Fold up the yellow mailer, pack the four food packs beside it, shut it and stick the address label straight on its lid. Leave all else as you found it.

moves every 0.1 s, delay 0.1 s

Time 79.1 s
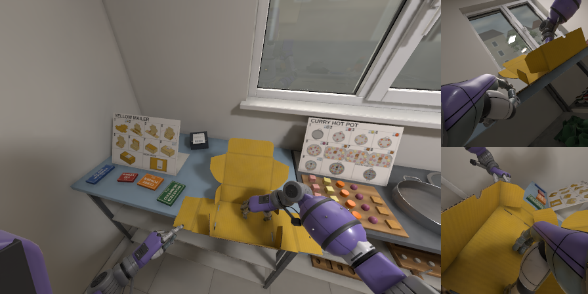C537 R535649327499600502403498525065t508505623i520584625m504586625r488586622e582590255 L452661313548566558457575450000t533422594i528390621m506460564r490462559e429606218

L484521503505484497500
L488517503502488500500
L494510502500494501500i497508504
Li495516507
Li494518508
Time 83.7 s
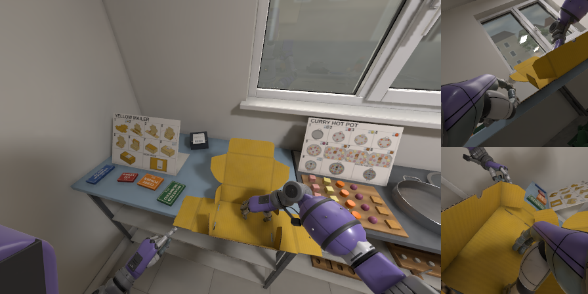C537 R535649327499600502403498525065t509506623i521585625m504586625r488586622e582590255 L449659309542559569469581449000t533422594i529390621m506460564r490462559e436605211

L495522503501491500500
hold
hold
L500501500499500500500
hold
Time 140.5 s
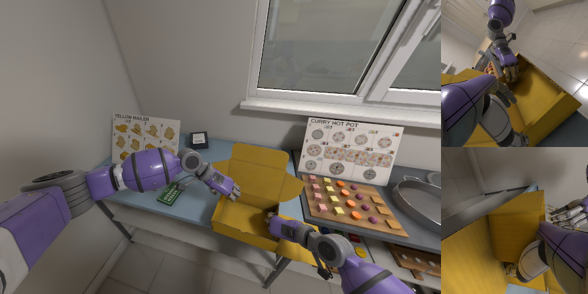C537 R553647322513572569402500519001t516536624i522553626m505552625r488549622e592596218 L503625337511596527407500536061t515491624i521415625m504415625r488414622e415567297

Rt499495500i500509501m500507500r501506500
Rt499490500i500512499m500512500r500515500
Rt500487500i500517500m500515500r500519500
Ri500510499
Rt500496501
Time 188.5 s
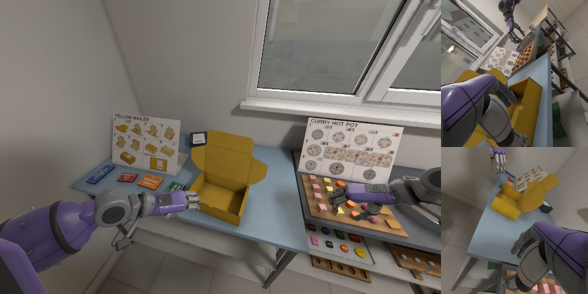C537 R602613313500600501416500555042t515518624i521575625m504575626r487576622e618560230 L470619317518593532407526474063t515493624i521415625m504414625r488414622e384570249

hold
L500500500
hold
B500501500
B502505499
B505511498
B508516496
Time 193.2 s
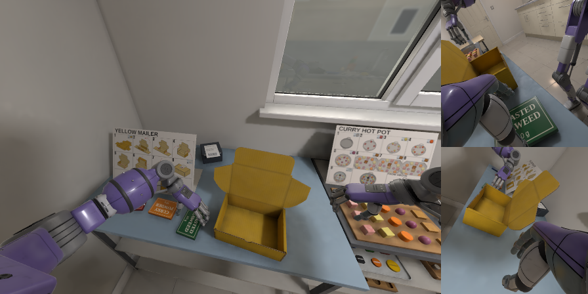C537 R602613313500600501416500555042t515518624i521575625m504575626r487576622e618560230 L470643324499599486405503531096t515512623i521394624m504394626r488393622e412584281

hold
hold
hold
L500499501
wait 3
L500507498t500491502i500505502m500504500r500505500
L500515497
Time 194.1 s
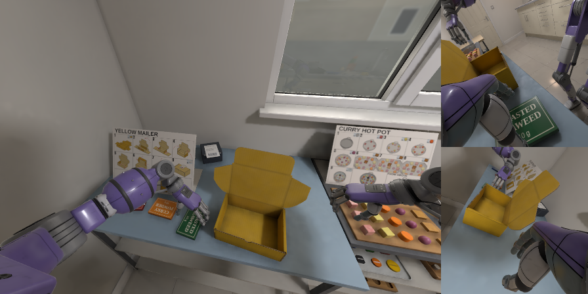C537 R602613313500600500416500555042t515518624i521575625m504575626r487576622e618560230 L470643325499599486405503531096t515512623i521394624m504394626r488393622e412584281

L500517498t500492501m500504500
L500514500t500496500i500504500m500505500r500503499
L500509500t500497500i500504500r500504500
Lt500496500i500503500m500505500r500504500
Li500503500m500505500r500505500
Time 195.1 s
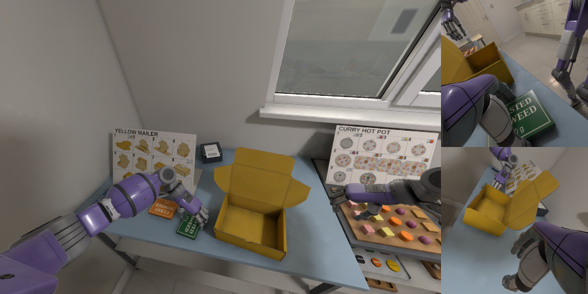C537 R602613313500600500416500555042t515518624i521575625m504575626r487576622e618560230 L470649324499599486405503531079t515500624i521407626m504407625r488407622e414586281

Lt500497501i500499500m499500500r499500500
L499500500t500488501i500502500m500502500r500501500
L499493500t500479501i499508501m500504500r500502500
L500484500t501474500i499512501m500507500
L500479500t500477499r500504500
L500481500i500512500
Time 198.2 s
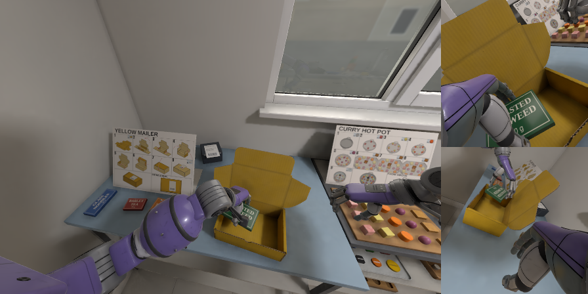C537 R602613313500600500416500555042t515518624i521575625m504575626r487576622e618560230 L518624320513599495447503415074t515497625i521409626m504408625r488409621e433601272

L528507494500483499500
L518504496501489500500e522505495
hold
L500500500500500500500
hold
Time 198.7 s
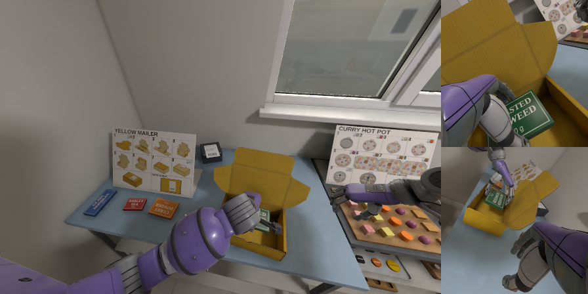C537 R602613313500600500416500555042t515518624i521575625m504575626r487576622e618560230 L529627318514599499470503405074t515497625i521409626m504408625r488409621e448605268

hold
L500514500
L500527500
L500533500
L501531499
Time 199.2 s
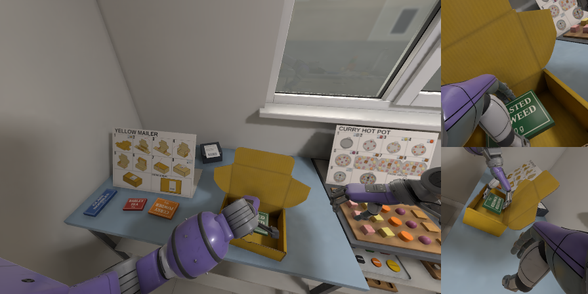C537 R602613313500600500416500555042t515518624i521575625m504575626r487576622e618560230 L529634318514599499469503405074t515497625i521409626m504408625r488409621e447606267

L500529499t500478499m501507499r500504500
L500525499
L500519500
L500514500500499500500
L500507500
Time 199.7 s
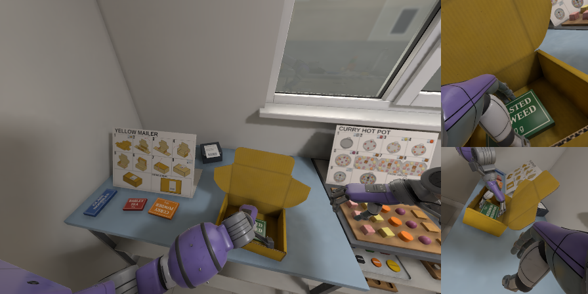C537 R602613313500600501416500555042t515518624i521575625m504575626r487576622e618560230 L529648318514599499469503405073t515497625i521409626m504409625r487409621e447607263

hold
hold
Lt500489500i500505500m500503500r500502500
Lt499500500i500501500m500501500r500500501
Lt500501500i500499500m500499500r500499500
Lt500501500i500498500m500498500r500498500
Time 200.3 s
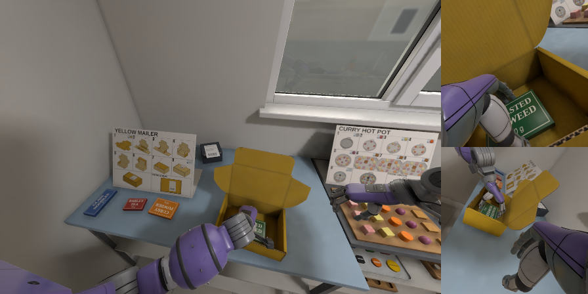C537 R602613313500600500416500555042t515518624i521575625m504575626r487576622e618560230 L529649318514599498470503405076t514499624i521408625m504408625r487408622e447607262

Lt500501500i500498500m500497500r500498500
Lt500502500i500497500m500497500r500497500
Lt500509500i500492500m500491500r500491500
Lt501510499m500493500
Lm500495500
Lt500501500m500498500
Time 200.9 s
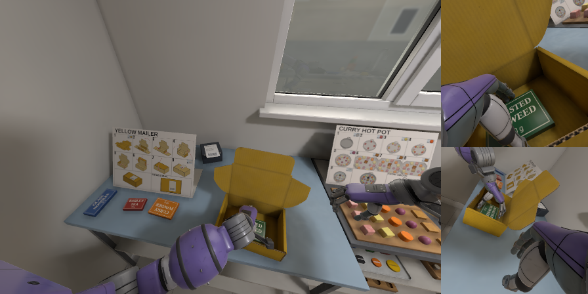C537 R602613313500600500416500555042t515518624i521575625m504575626r487576622e618560230 L529649318514599499470503405094t515508624i521399625m504400625r487399622e447607262

hold
hold
L500494500t500499500
L500484500e498497506
L500471499
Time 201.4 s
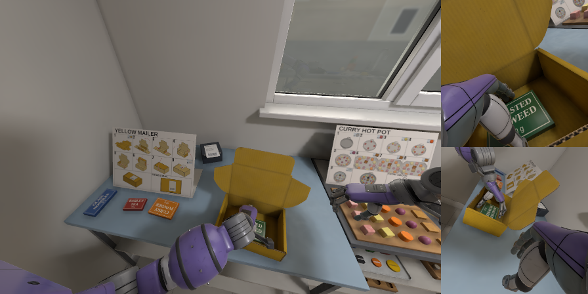C537 R602613313500600500416500555042t515518624i521575625m504575626r487576622e618560230 L529648318514599499470503405096t515509624i521398625m504398625r487398622e447607262

L499458497
L492455498501500500500
L481463502502500499500
L467477507502500499500
L455489511502500500500e458492502
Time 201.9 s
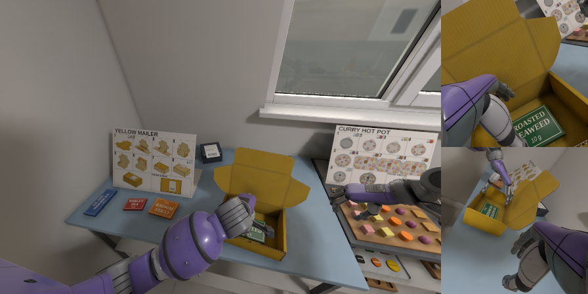C537 R602613313500600501416500555042t515518624i521575625m504575626r487576622e617560230 L525629318515599501470505405095t515508624i521398625m504398625r487398622e444606266

L450499512
L448503513500501502500
L448505513499501503500
L448507514498500503500
L450508513498500502500
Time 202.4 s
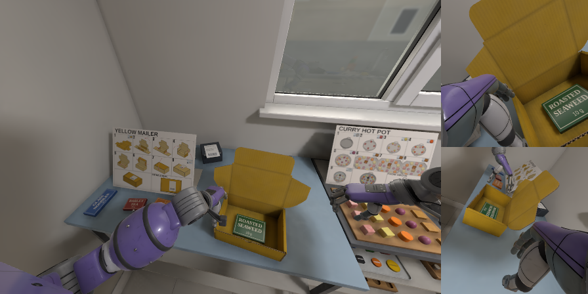C537 R602613313500600501416500555042t515518624i521575625m504575626r487576622e618560230 L496627325513599502469506405095t515508624i521398625m504398625r487398622e420599265

L450509513499501502500
L449509513e461473493
L449509513e463471492
L449510513501499500500e468471490
L449510513501498499500
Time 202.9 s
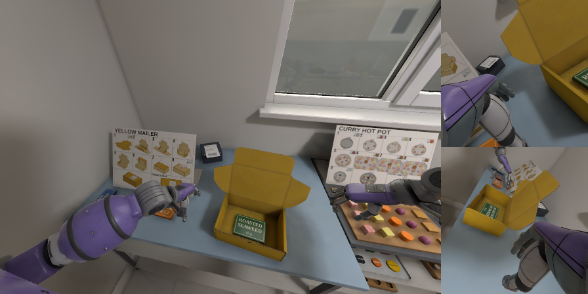C537 R602613313500600501416500555042t515518624i521575625m504575626r487576622e618560230 L469632332511599500468504405095t515508624i521398625m504398625r487398622e399586260

L448510513501498499500
L448510513500498498500
L455510512499497498500
L465510510498497498500
L477512506498498499500
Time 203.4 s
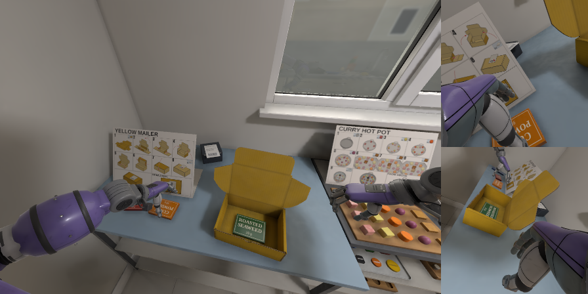C537 R602613313500600501416500555042t515518624i521575625m504575626r487576622e618560230 L443638339514599501472505404095t515508624i521398625m504398625r487398622e387571257

L490515502
L498513500
L501507500
hold
hold
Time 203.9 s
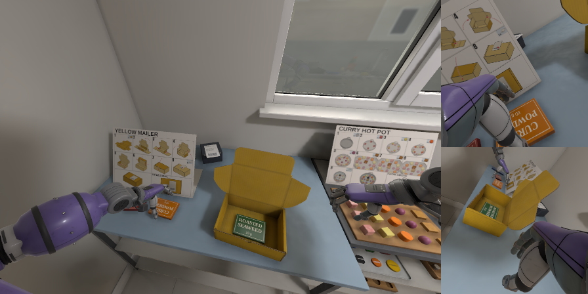C537 R602613313500600501416500555042t515518624i521575625m504575626r487576622e618560230 L439643340514599500473503404095t515508624i521398625m504398625r487398622e387571257

hold
L501507500500499500500t500493500i500505500m500505500r500505500
L501515500
L501517500t500494500i500504500m500505500r500505500
L500513500t500494500i500504500m500505500r500505500
L500509499t500493500i500504500m500505500r500505500
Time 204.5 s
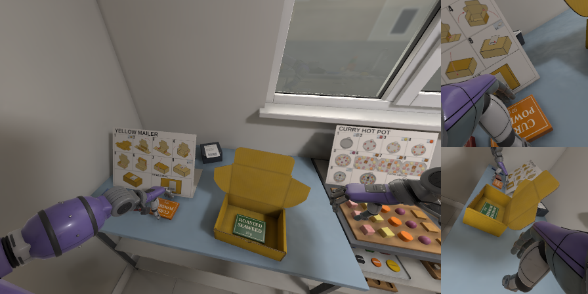C537 R602613313500600500416500555042t515518624i521575625m504575626r487576622e618560230 L439648340514599500474503403084t515501624i521403626m504402625r487402622e389575257

Lt500493500i500504500m500505500r500505500
Lt500493500i500504499m500505500r500505500
Lt500493501i500504500m500505501r500505500
Lt500492501i500505500m500505500r500505500
Lt500497500i500501500m500505500r500501500
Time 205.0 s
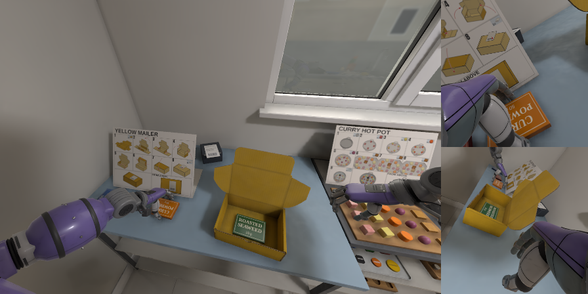C537 R602613313500600501416500555042t515518624i521575625m504575626r487576622e618560230 L439649340514599500474503403073t515497624i521410625m504409625r487410622e389576257

Lt500498500i500501500m499500500
L500500500t500489500i500505500m500501500r500501500
L500493500t501480500i500510500m500503500r500503500
L500485500t501475499i500513500m500506500
L499480500r500504500
L499481500t501476498i500515500m500508499
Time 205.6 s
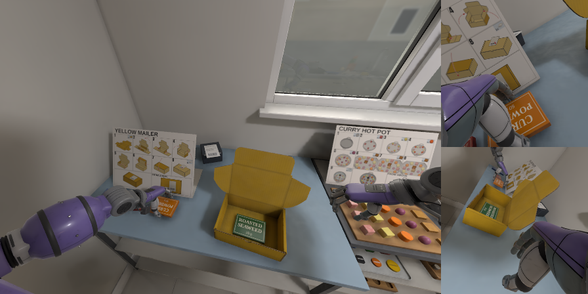C537 R602613313500600501416500555042t515518624i521575625m504575626r487576622e618560230 L439645340514599500474503403069t515495624i521411625m504410625r487411621e388574257

L500488500
L501495500
hold
hold
L518492495
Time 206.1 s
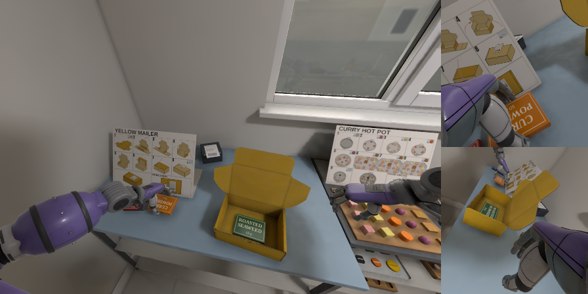C537 R602613313500600500416500555042t515518624i521575625m504575626r487576622e618560230 L439641340514599500474503403069t516495624i521411625m504411625r487411621e386571257

L537484489500501501500
L546480487500502501500
L546480487t499476499r501504500
L545482487499501499500
L547482487498501499500
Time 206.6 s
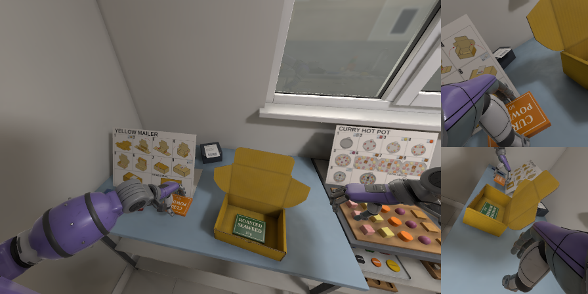C537 R602613313500600500416500555042t515518624i521575625m504575626r487576622e618560230 L459633334513599499473503404069t515495625i521411625m504411625r488411621e391578257

L547485487498501499500
L547487488
L548489488
L549491488499501500500e537522516
L549494489e539520516
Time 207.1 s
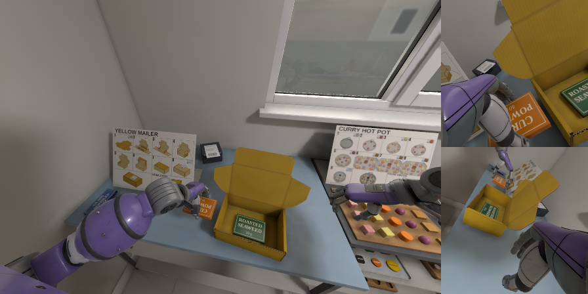C537 R602613313500600500416500555042t515518624i521575625m504575626r487576622e618560230 L485625327514599497472501404069t514495625i521412625m504411625r488411621e406591263

L549496490500501500500e542519513
L550499491501501500500t501476498i499513500r500504500e544517510
L550501491502501500500e544514508
L550504491e544512506
L549505491501501500500
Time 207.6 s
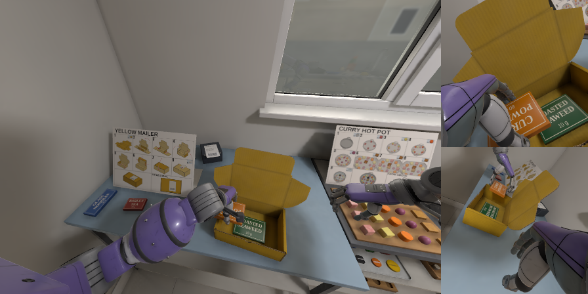C537 R602613313500600500416500555042t515518624i521575625m504575626r487576622e618560230 L512625322514599498470502405069t515495625i521411625m504411625r488411621e429600270

L543506493
L537506494501500499500
L522504496
hold
hold
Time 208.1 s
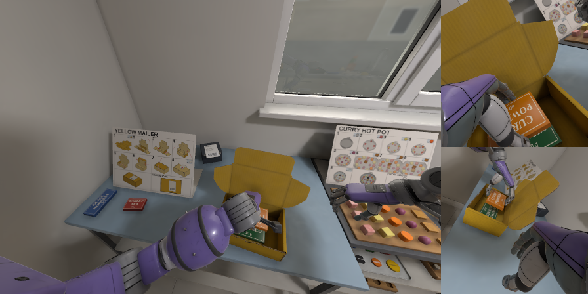C537 R602613313500600500416500555042t515518624i521575625m504575626r487576622e617560230 L530627319514599499470503405069t515495625i521411625m504411625r487411621e447604271

hold
L500511500
L500523500
L500528499
L499527500
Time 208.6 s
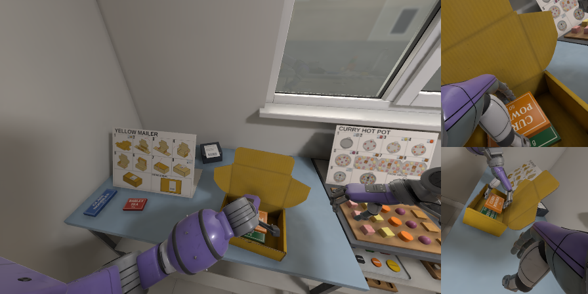C537 R602613313500600500416500555042t515518624i521575625m504575626r487576622e618560230 L530634319514599499470503405069t515495625i521411625m504411625r487411621e447605269

L499523500e496501496
L500520499e497501498
L500515500
L500511500
L500505500
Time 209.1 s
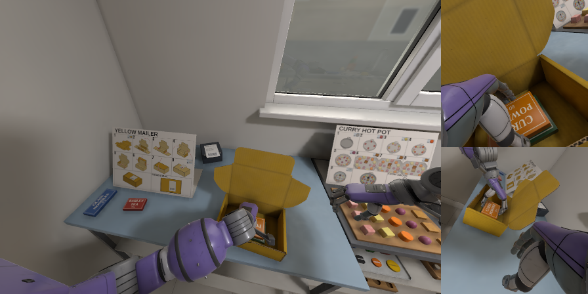C537 R602613313500600500416500555042t515518624i521575625m504575626r487576622e618560230 L529645319514599499470503405069t515495625i521411625m504411625r487411621e445606266

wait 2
Lt500488500i500507500m501503500r500502500
Lt500501500i500501500m500501500r500501500
Li500499500m500499500r500499500
Lt500501500i500498500m500498500r500498500
Lt500501500i500497500m500497500r500497500
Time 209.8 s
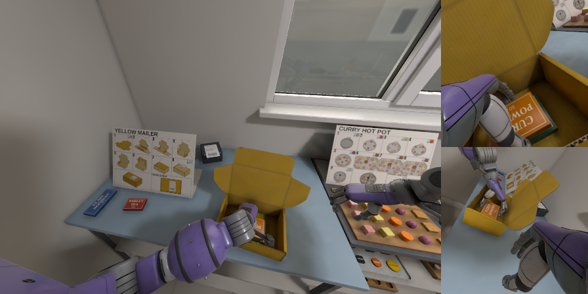C537 R602613313500600500416500555042t515518624i521575625m504575626r487576622e618560230 L529645319514599499470503405073t515498624i521410625m504410625r487411621e445606266

Lt500502500i500497500m500497500r500497500
Lt500507500i500493500m500493500r500492500
Lt500506500
hold
hold
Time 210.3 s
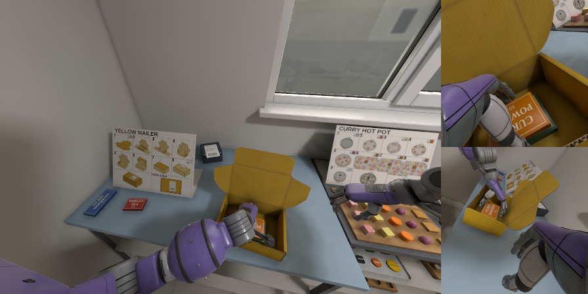C537 R602613313500600501416500555042t515518624i521575625m504575626r487576622e618560230 L529645319514599499470503405088t515505624i521402625m504402625r487402622e445606266

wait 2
L500495500
L500485500
L500470499
L498457497
L487458499500497501500
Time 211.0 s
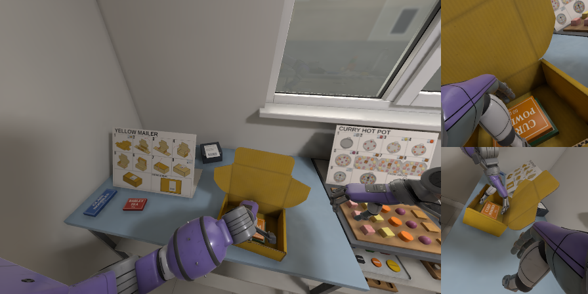C537 R602613313500600500416500555042t515518624i521575625m504575626r487576622e618560230 L529639318515599499470503405088t515505624i521402625m504402625r487402622e446605267

L469473503500492502500e485496504
L455488507500488503500e474497499
L449497509500486503500e471497493
L448501510500486503500e470497490
L447501511500485502500e470496490
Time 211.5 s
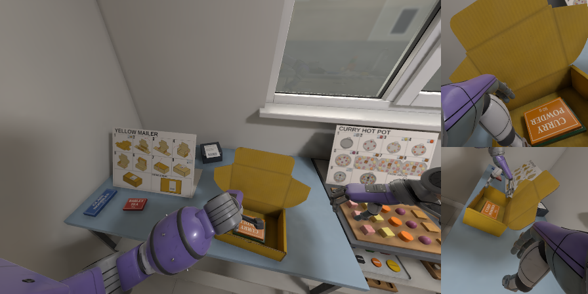C537 R602613313500600501416500555042t515518624i521575625m504575626r487576622e618560230 L512626320512599502485503401088t515505624i521402625m504402625r487401622e436604268

L446502510499484502500e470495489
L447502510499484501500e471493489
L447502511500484501500
L448503510500484500500
L448503510499484500500
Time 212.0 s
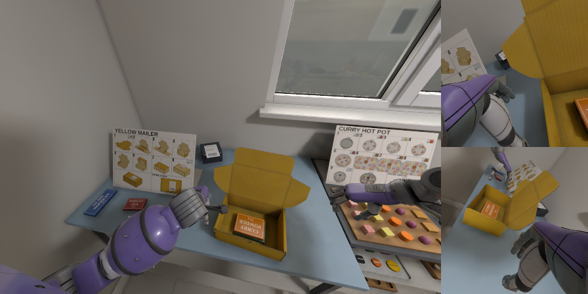C537 R602613313500600501416500555042t515518624i521575625m504575626r487576622e618560230 L483627326509600504514502401088t515505624i521402625m504402625r487401622e420601261

L447504510499483500500
L447504510500483499500e477489488
L447504510500484499500e477488489
L446504511500483499500e480489489
L447505510500483499500e484490489
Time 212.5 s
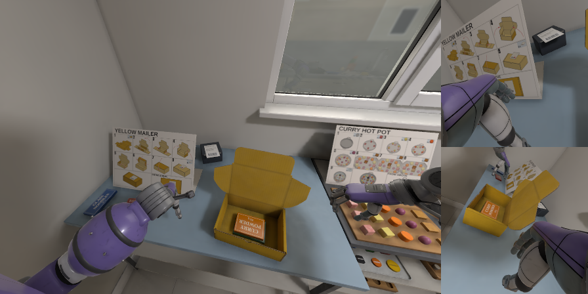C537 R602613313500600501416500555042t515518624i521575625m504575626r487576622e618560230 L454629332510599506544501410088t515505624i521402625m504402625r487401622e407595254

L448505510501484499500e486491489
L447505510501484498500e488492490
L447506509500483498500e490493493
L447505510500483499500
L447505510501484500500
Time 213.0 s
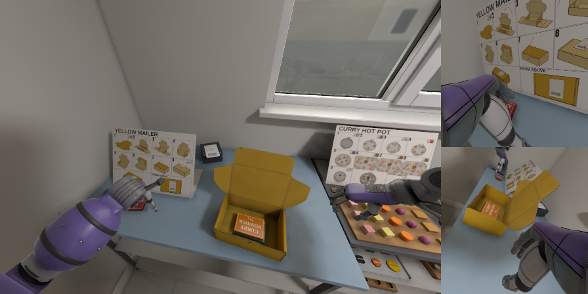C537 R602613313500600501416500555042t515518624i521575625m504575626r487576622e618560230 L425631337511599509569499428088t515505624i521402625m504402625r487401622e400590249

L447506510501484500500
L448506509501484500500
L447505510501484500500e497495506
L447505510501485501500e497494509
L449505510501485502500e499496513
